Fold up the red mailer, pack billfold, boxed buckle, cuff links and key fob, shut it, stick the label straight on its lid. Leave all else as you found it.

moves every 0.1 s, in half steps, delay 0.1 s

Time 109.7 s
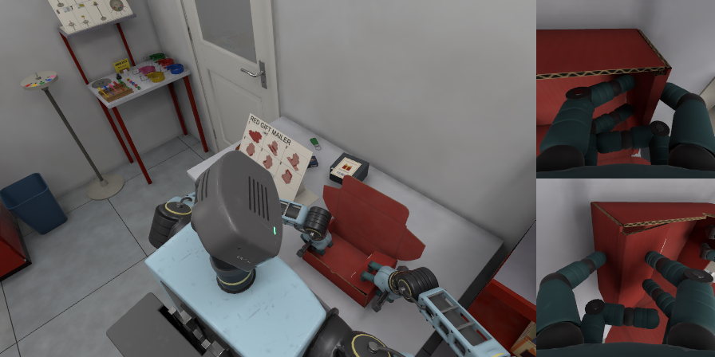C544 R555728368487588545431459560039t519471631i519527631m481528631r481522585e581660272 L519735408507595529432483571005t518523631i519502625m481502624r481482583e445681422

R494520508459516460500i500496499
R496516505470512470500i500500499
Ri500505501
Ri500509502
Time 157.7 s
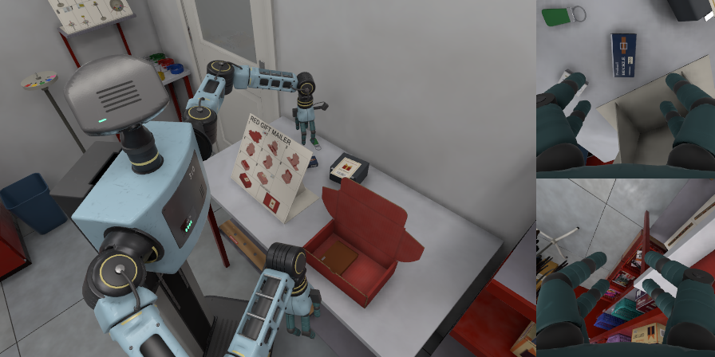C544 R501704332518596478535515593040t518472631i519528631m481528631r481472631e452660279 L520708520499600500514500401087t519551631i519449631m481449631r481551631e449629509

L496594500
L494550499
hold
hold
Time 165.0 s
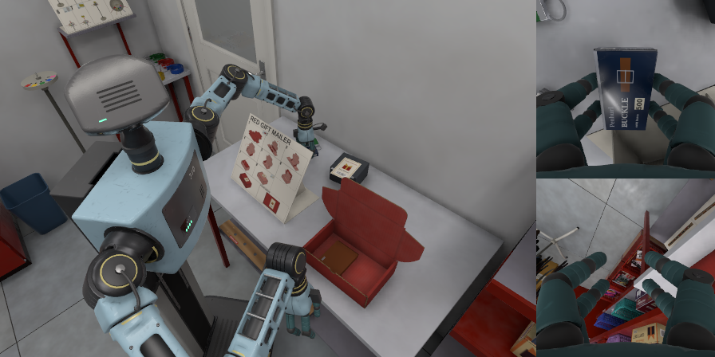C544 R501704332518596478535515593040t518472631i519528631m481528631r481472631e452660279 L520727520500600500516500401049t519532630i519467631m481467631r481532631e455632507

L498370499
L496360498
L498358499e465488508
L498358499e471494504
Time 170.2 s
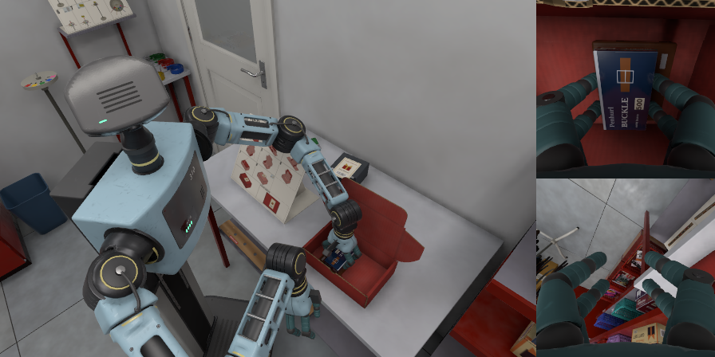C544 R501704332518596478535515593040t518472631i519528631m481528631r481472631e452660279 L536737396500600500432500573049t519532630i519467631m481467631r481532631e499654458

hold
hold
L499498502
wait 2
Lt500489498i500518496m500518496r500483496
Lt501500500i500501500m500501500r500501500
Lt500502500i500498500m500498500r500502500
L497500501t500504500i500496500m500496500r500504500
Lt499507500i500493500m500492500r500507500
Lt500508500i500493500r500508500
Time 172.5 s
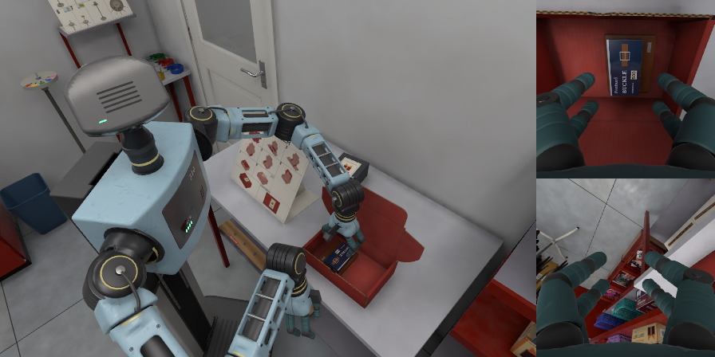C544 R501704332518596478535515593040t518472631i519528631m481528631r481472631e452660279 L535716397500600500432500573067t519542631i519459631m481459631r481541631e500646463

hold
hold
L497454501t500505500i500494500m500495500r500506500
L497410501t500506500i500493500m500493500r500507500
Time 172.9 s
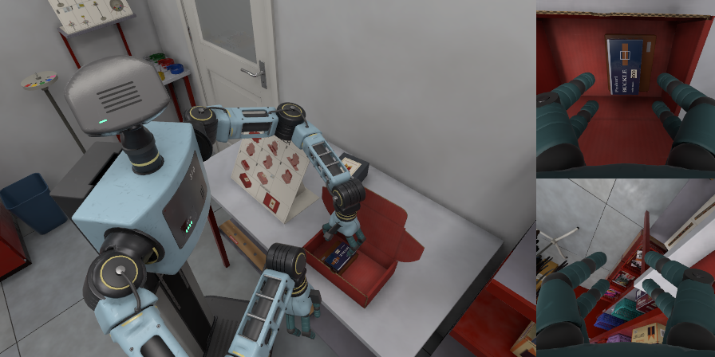C544 R501704332518596478535515593040t518472631i519528631m481528631r481472631e452660279 L536716397500600500432500573067t519542631i519459631m481459631r481541631e501645463

L499372502m500494500
L497362501
L497358501
L497358501
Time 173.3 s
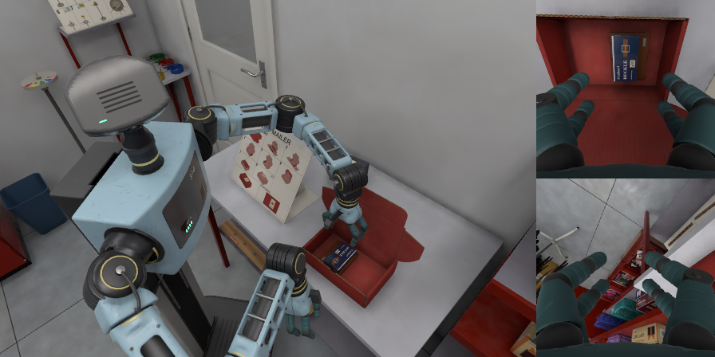C544 R501704332518596478535515593040t518472631i519528631m481528631r481472631e452660279 L536696397501600500432501573079t519547631i519453631m481453631r481548631e501637465

L496356503
L496358509499494502500
L490364529499482502500
L485376553502468501500
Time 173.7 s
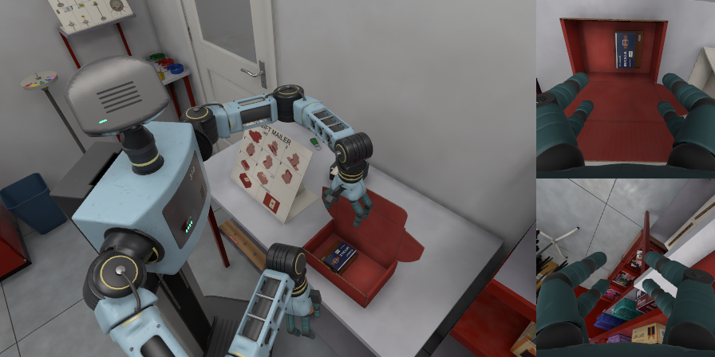C544 R501704332518596478535515593040t518472631i519528631m481528631r481472631e452660279 L536672397500600499430501572079t519547631i519452631m481452631r481548631e502628466

L477404584502448501500e473462556
L469432609502432501500e457474579
L465462627501420503500e443490594
L463482635501416503500e429498601
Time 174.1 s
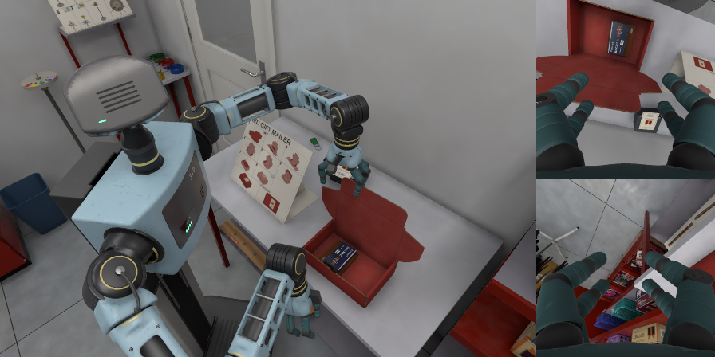C544 R501704332518596478535515593040t518472631i519528631m481528631r481472631e452660279 L532657411501600500412501548079t519547631i519452631m481452631r481548631e495623478

L464492638501414503500
L464498638501412503500
L462498637501412503500
L461500639501412503500
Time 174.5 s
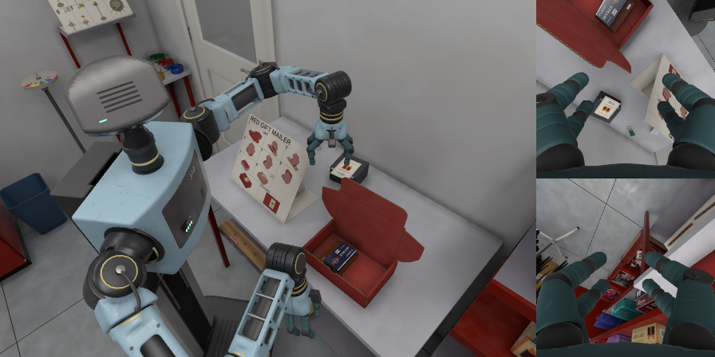C544 R501704332518596478535515593040t518472631i519528631m481528631r481472631e452660279 L527656434501600499400501501079t519547631i519452631m481452631r481548631e481624495

L461500639502412501500
L461500639502412501500
L462500637502412501500
L462500637502412501500
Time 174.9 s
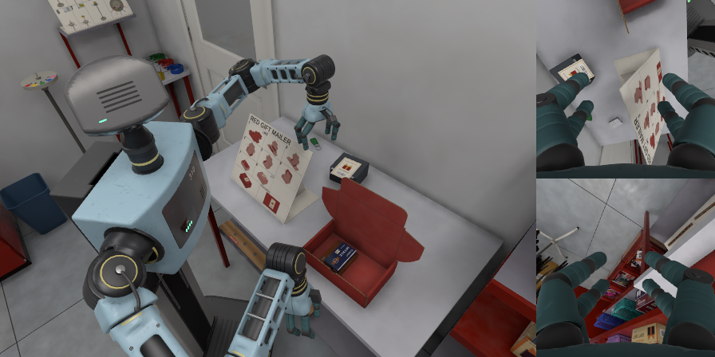C544 R501704332518596478535515593040t518472631i519528631m481528631r481472631e452660279 L521656457501600499412500452079t519547631i519452631m481452631r481548631e463626505

L462500637502412501500
L462500637502412501500
L462500637501412503500
L462500637501412503500e430510511
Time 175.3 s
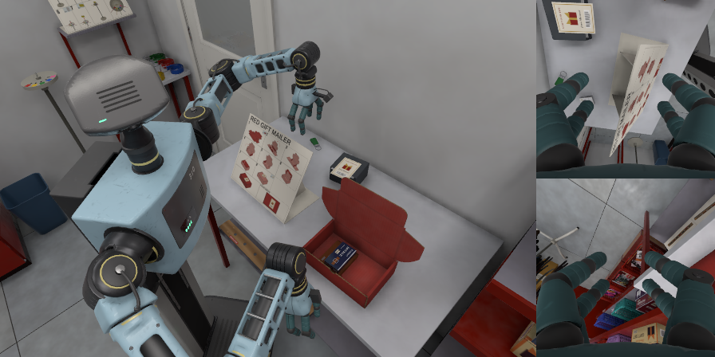C544 R501704332518596478535515593040t518472631i519528631m481528631r481472631e452660279 L515656480501600499446500416079t519547631i519452631m481452631r481548631e447627509

L462500637502412501500e438502503
L461500639502412501500e442492501
L461500639502412501500e447472499
L459498638504412502500e451460496
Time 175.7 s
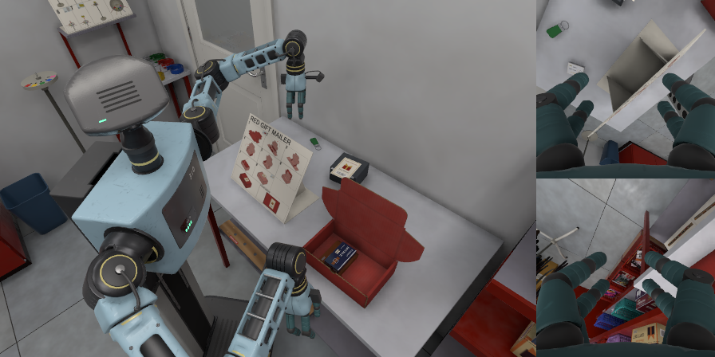C544 R501704332518596478535515593040t518472631i519528631m481528631r481472631e452660279 L509656503500600498494498400079t519547631i519452631m481452631r481548631e436627510

L460498636504412502500e459450493
L462498637504412500500e472454493
L462502637504412500500
L463512635503414499500
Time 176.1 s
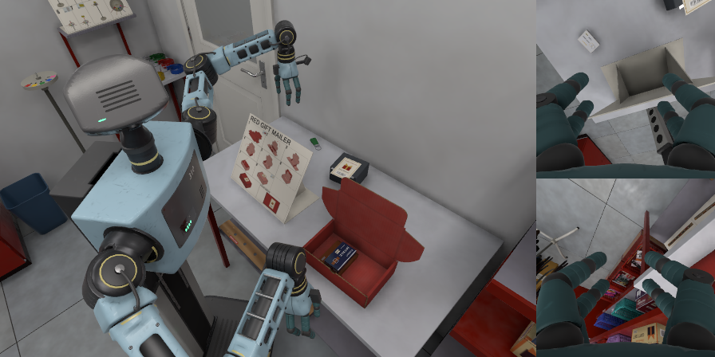C544 R501704332518596478535515593040t518472631i519528631m481528631r481472631e452660279 L503656526500600498543499410079t519547631i519452631m481452631r481548631e431619509

L465534627503420499500
L467562613502430501500
L475592583504446502500
L482616556504464500500
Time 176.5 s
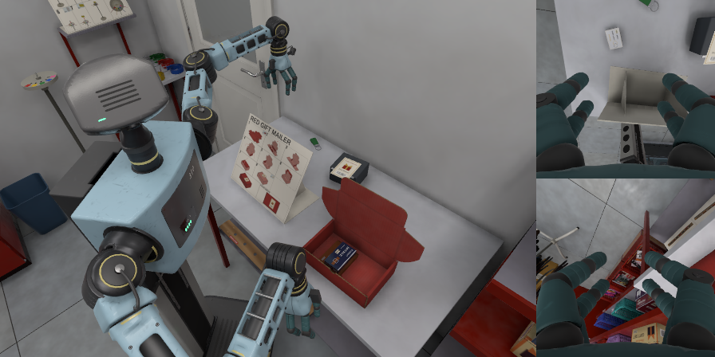C544 R501704332518596478535515593040t518472631i519528631m481528631r481472631e452660279 L498663547500600498578498437079t519547631i519452631m481452631r481548631e433619509

L489630528504480500500
L492636512e504520502
L494638504e512526503
L496640500
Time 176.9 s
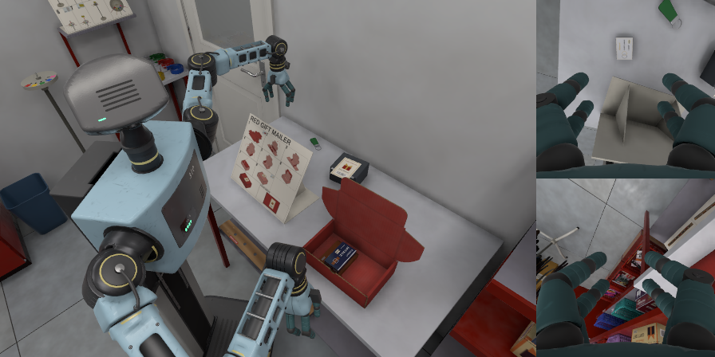C544 R501704332518596478535515593040t518472631i519528631m481528631r481472631e452660279 L497685552500600499585500447079t519547631i519452631m481452631r481548631e434622509

L496640498
L496640498
L496640498
L496632498
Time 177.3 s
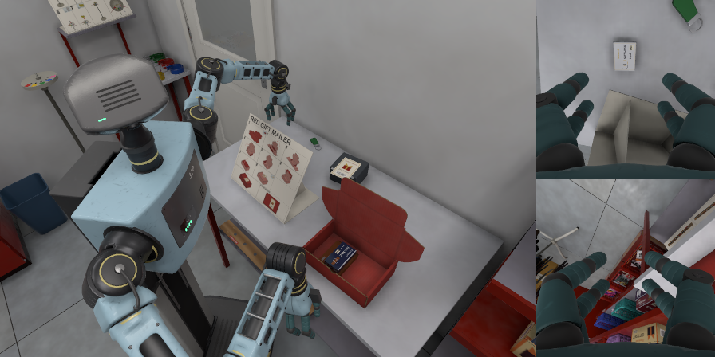C544 R501704332518596478535515593040t518472631i519528631m481528631r481472631e452660279 L497709552500600499585500447079t519547631i519452631m481452631r481548631e441627510

L496592500
L496548500
hold
hold
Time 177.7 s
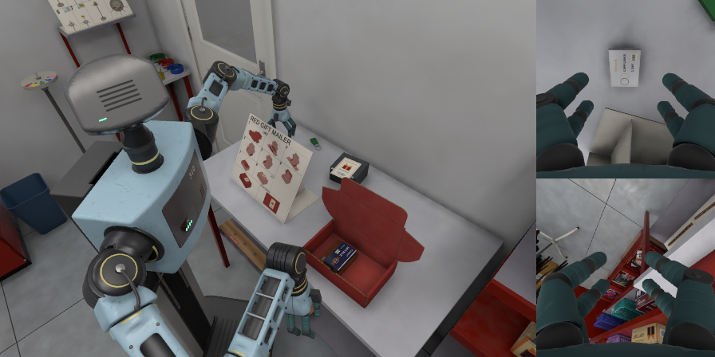C544 R501704332518596478535515593040t518472631i519528631m481528631r481472631e452660279 L497724552500600499585500447079t519547631i519452631m481452631r481548631e446629509

hold
hold
L498498499
L498502499t500498500i500501500r500499500
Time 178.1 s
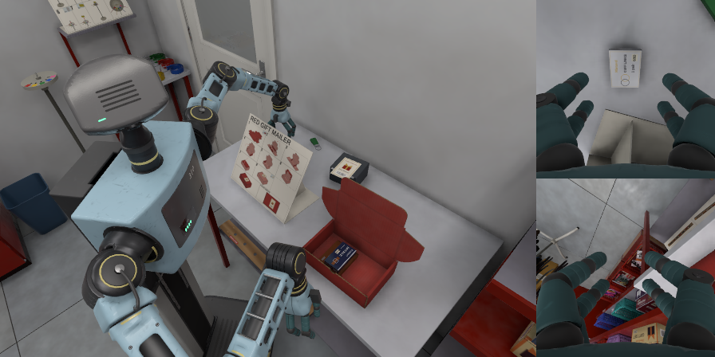C544 R501704332518596478535515593040t518472631i519528631m481528631r481472631e452660279 L497724552500600499585500447079t519547631i519452631m481452631r481548631e446629509

L499524502t500494501i500508501m500508501r500492501
L500548504500502500500t500498500i500503500m500503500r500497500
L502560505t500493500i500510500m500510500r500490500
L502560505503502499500t500501500i500499500m500499500r500501500
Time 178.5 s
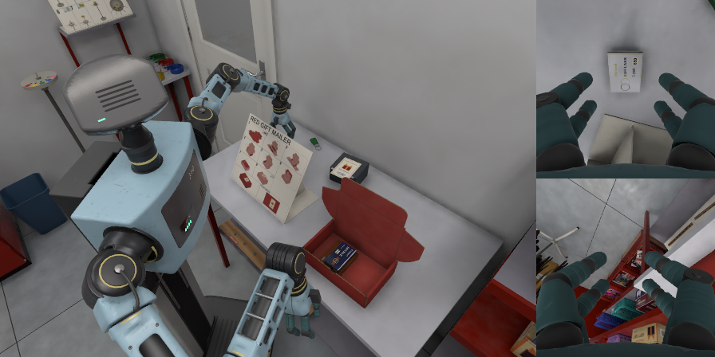C544 R501704332518596478535515593040t518472631i519528631m481528631r481472631e452660279 L497730552500600499585500447070t519543631i519457631m481457631r481543631e452632508

L500550504503502499500i500498500m500498500r500502500
L498544504
L497538501
L498536499
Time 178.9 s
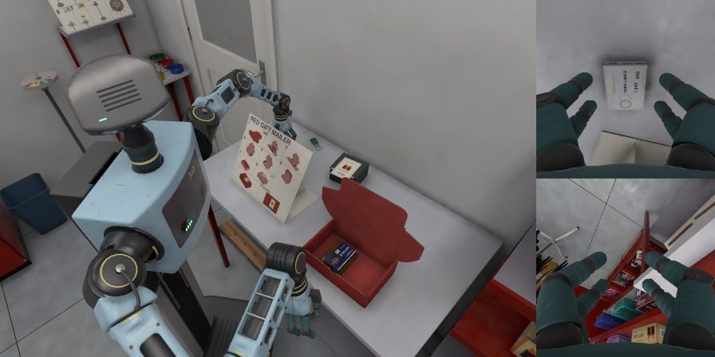C544 R501704332518596478535515593040t518472631i519528631m481528631r481472631e452660279 L497739553500600500584500446072t519544631i519456631m481456632r481544631e459637506

L499524497
L498512499
hold
hold
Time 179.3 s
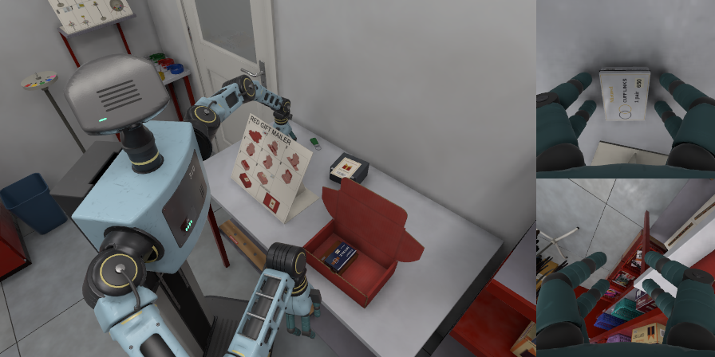C544 R501704332518596478535515593040t518472631i519528631m481528631r481472631e452660279 L498742553500600500584500446073t519544631i519456631m481456631r481544631e461639505

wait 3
L497498496
hold
hold
L497496496
hold
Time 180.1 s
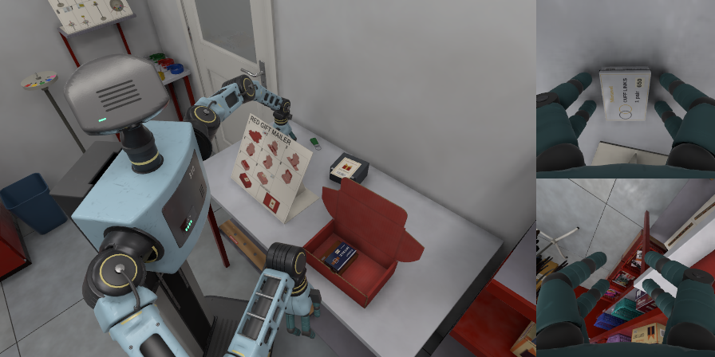C544 R501704332518596478535515593040t518472631i519528631m481528631r481472631e452660279 L497742553500600500584500446073t519544631i519456631m481456631r481544631e461639505

hold
hold
Lt500495500i500504500m500504500r500496500
hold
Lt500495500i500504500r500496500
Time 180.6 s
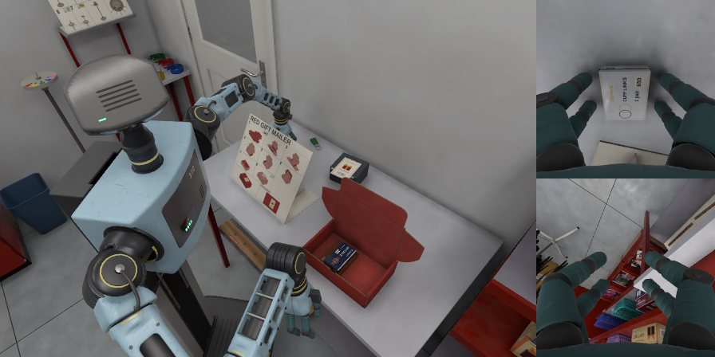C544 R501704332518596478535515593040t518472631i519528631m481528631r481472631e452660279 L497742553500600500584500446067t519541631i519458631m481458631r481542631e461639505

Lt500495500i500504500m500504500r500495500
Lt500495500i500505500m500504500r500495500
Lt500495500m500504500r500495500
Lt500495500i500505500m500505500r500495500
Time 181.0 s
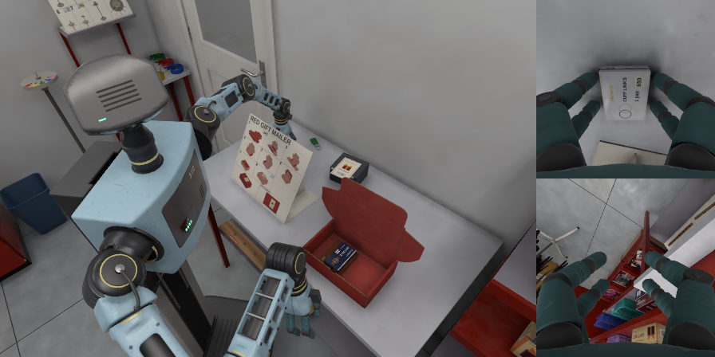C544 R501704332518596478535515593040t518472631i519528631m481528631r481472631e452660279 L497742553500600500584500446057t519535631i519462631m481462631r481537631e461639505

Lt500495500i500505500m500505500r500495500
Lt500495500i500505500m500505500r500495500
Lt500495500i500505500m500505500r500495500
Lt500499500i500505500m500505500r500495500
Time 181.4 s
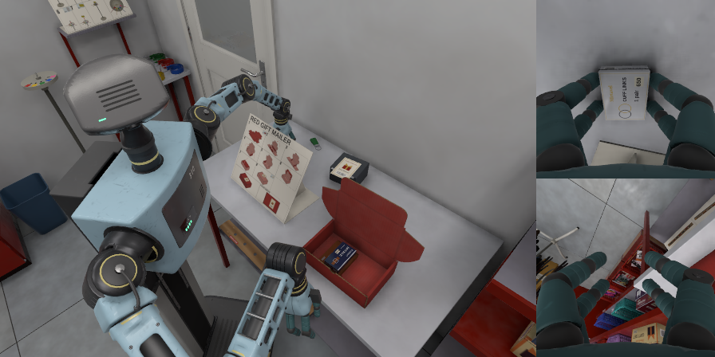C544 R501704332518596478535515593040t518472631i519528631m481528631r481472631e452660279 L497742553500600500584500446047t519530631i519467631m481467632r481532631e461639505

Li500500499m500502500r500495500
Lt500495499i500507499m500507499r500493499
Lt500486496i500520495m500520495r500481495
Lt500478493i500532490m500532489r500469489
Lt500478493i500534488m500534488r500467488
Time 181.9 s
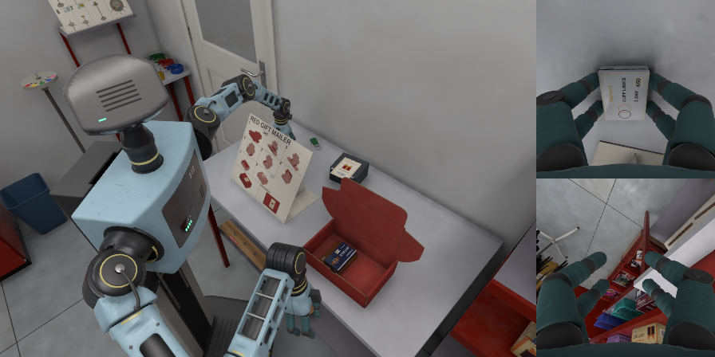C544 R501704332518596478535515593040t518472631i519528631m481528631r481472631e452660279 L497742553500600500584500446044t519528630i519468631m481469631r481529631e461639505

Li500534488
Lm500533488r500469488
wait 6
L496494498
L496478498
L498460499
L499446497
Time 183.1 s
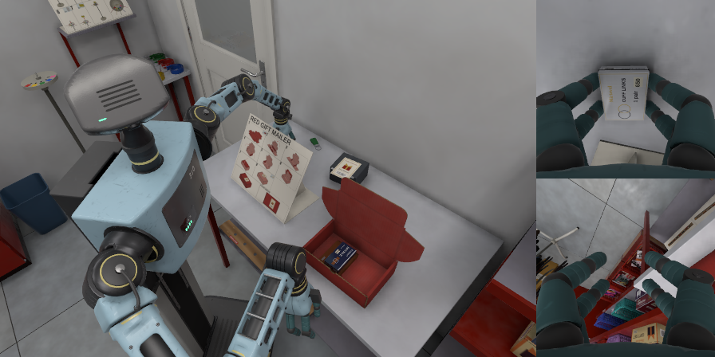C544 R501704332518596478535515593040t518472631i519528631m481528631r481472631e452660279 L497740553500600500584500446043t519527630i519469631m481469631r481528631e459637506

L497440496
L497438496
L497440496
L496456498
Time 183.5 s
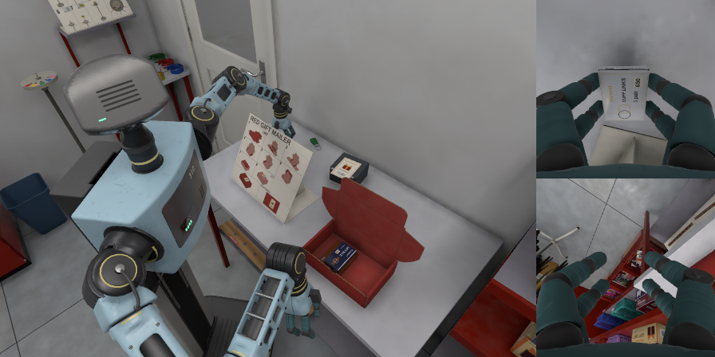C544 R501704332518596478535515593040t518472631i519528631m481528631r481472631e452660279 L497731553500600500584500446043t519527630i519469631m481469631r481528631e451632508

hold
hold
hold
hold
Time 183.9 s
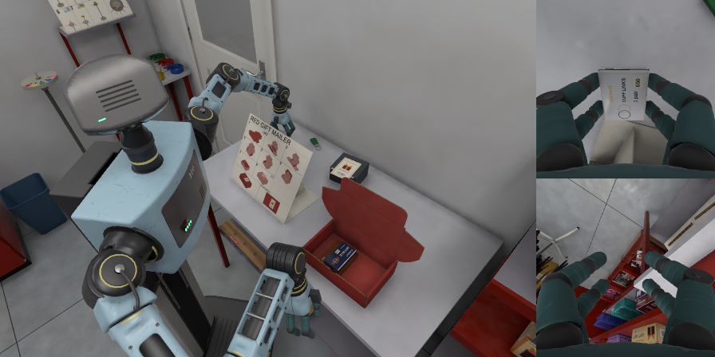C544 R501704332518596478535515593040t518472631i519528631m481528631r481472631e452660279 L497727553500600500584500446043t519527630i519469631m481469631r481528631e449631509

L499454497
L499408497
L496370498
L496358498
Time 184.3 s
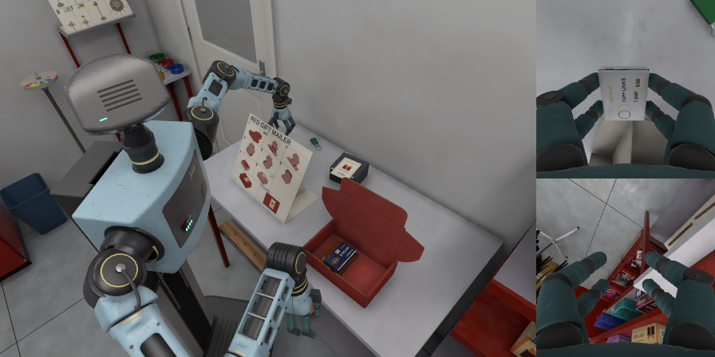C544 R501704332518596478535515593040t518472631i519528631m481528631r481472631e452660279 L498716553500600500584500446043t519527630i519469631m481469631r481528631e443627510

L496356498e453478501
L498356499
L498358499
L496358498
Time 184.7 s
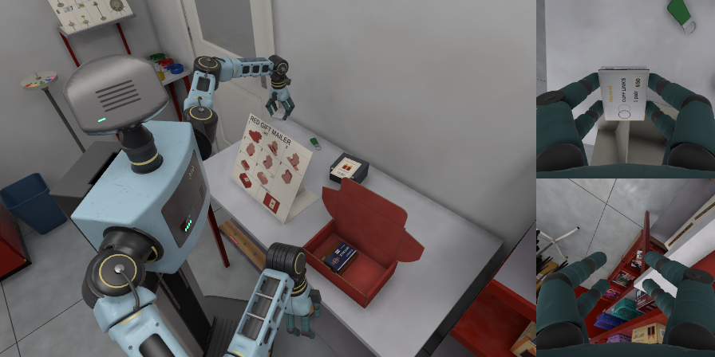C544 R501704332518596478535515593040t518472631i519528631m481528631r481472631e452660279 L498692553501600501584500446043t519527630i519469631m481469631r481528631e435623510

L498358495
L499360488499502502500
L507368468499508502500e504488497
L514380444499516502500e504492497
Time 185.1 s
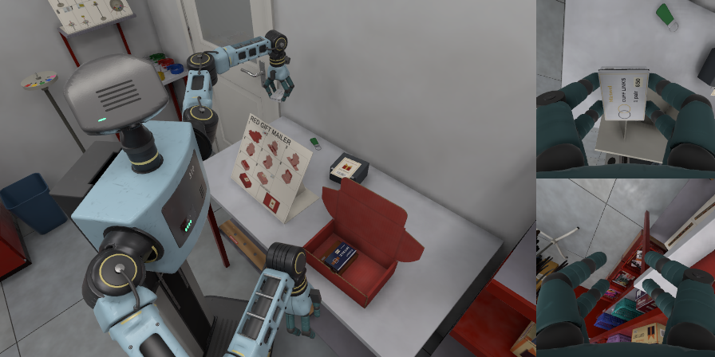C544 R501704332518596478535515593040t518472631i519528631m481528631r481472631e452660279 L498669551500600501583500445043t519527630i519469631m481469631r481528631e434619509

L524408414500526500500e500498500
L531436391499532502500
L535464374497538501500
L536484366497540501500
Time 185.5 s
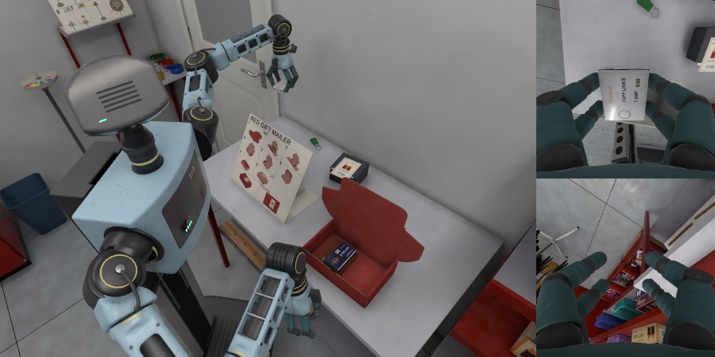C544 R501704332518596478535515593040t518472631i519528631m481528631r481472631e452660279 L503656536500600501573501432043t519527630i519469631m481469631r481528631e433619509

L538494363497540501500
L539498361497540501500
L539498361497540501500
L538500363496542500500
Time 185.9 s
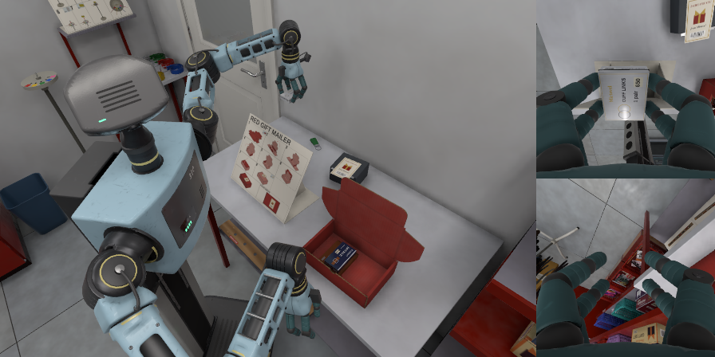C544 R501704332518596478535515593040t518472631i519528631m481528631r481472631e452660279 L510655513500600502556502417043t519527630i519469631m481469631r481528631e436619509

L538500363496542498500
L538500363497542501500
L539500361497540501500
L539500361497540501500
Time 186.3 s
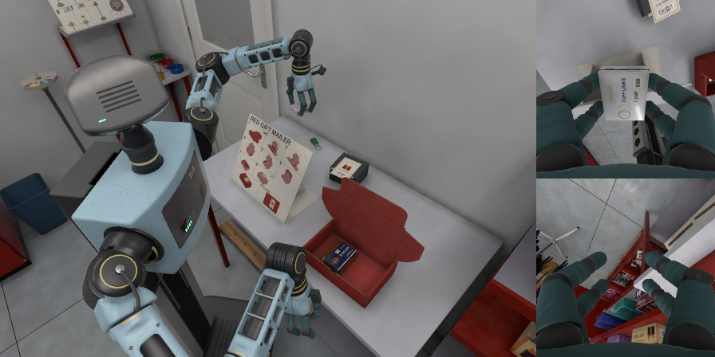C544 R501704332518596478535515593040t518472631i519528631m481528631r481472631e452660279 L517655491500600501534501406043t519527630i519469631m481469631r481528631e446622509

L539500361498540499500
L538500363498542499500
L538498363498540499500
L538498363497540501500e612532452
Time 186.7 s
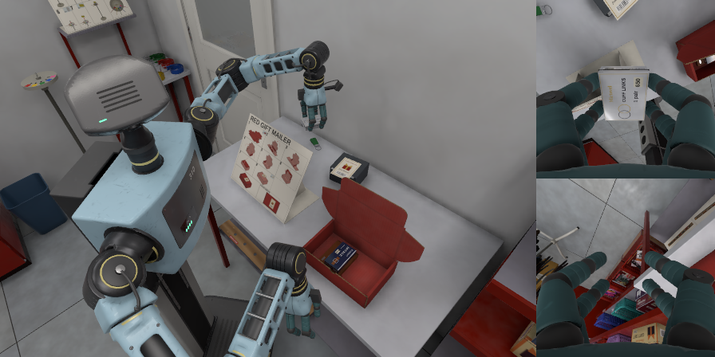C544 R501704332518596478535515593040t518472631i519528631m481528631r481472631e452660279 L524656468500600501512501401043t519527630i519469631m481469631r481528631e463628505

L540498364498540499500e608526443
L537500365498540499500e603508435
L537500365498540499500e596492431
Re500502500 L537498365498540499500e587474427
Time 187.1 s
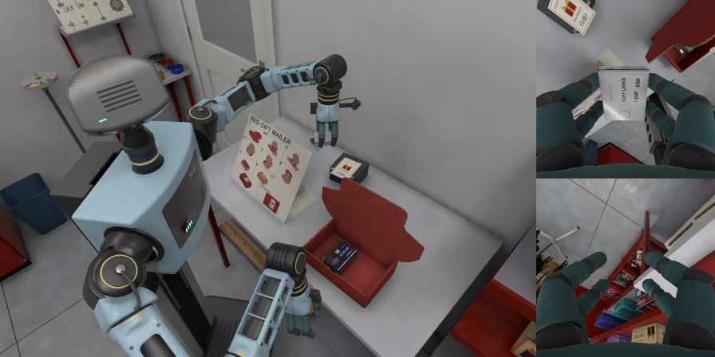C544 R501704332518596478535515593040t518472631i519528631m481528631r481472631e452660279 L531656446499600501488501401043t519527630i519469631m481469631r481528631e481631495

L537498365498540499500e580460419
L537498365498540499500e573454413
L539498365499540497500e568460406
L538498367499540497500e560458400
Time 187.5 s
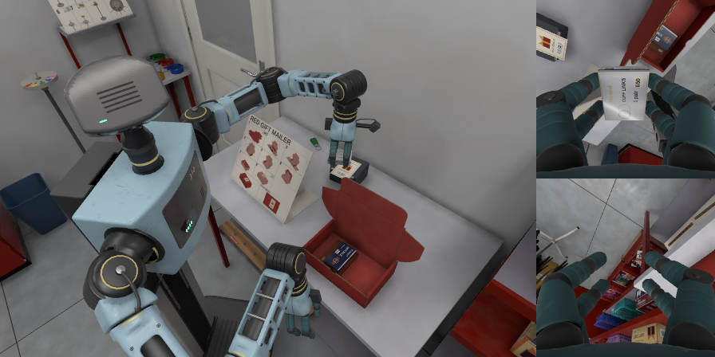C544 R501704332518596478535515593040t518472631i519528631m481528631r481472631e452660279 L538656423499600501466500406043t519527630i519469631m481469631r481528631e494624480

L538500367499540497500e555466391
L538500367498540499500
L538504367498540499500
L539514370496540498500
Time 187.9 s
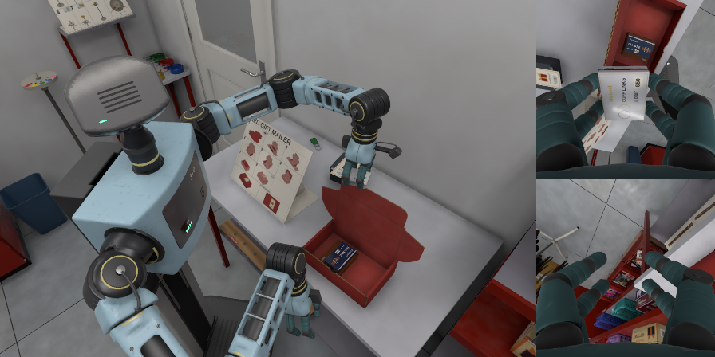C544 R501704332518596478535515593040t518472631i519528631m481528631r481472631e452660279 L545656401499600501445500417043t519527630i519469631m481469631r481528631e503619461

L535538379497536496500
L531566395497532496500
L522596422497524496500
L516618450497516496500
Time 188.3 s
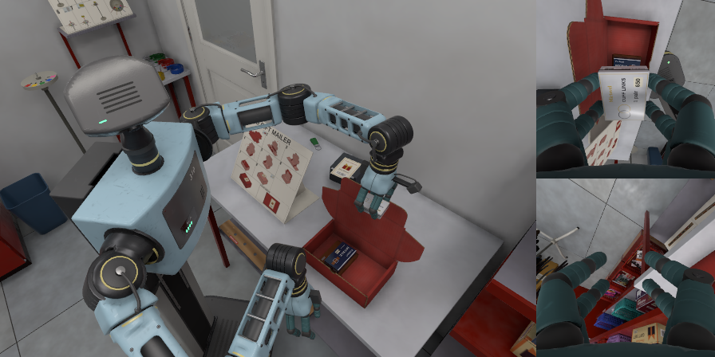C544 R501704332518596478535515593040t518472631i519528631m481528631r481472631e452660279 L550665382499600501430500429043t519527630i519469631m481469631r481528631e506622443

L507632477
L502638492498504499500
L499640502
L497642505
